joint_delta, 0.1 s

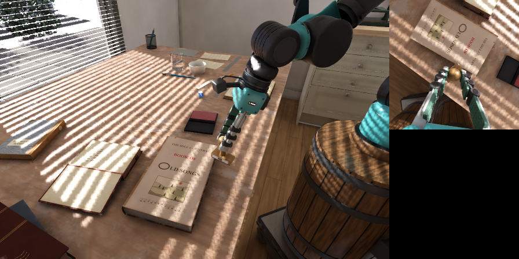R joints -86 14 129 -5 71 16, 274 558 883, 10 31 -94, 94 -33 -1, 29. Camera -128 788 1240, 77 -28 -58, -35 -94 -1

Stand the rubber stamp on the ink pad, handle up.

R562489494525494409471
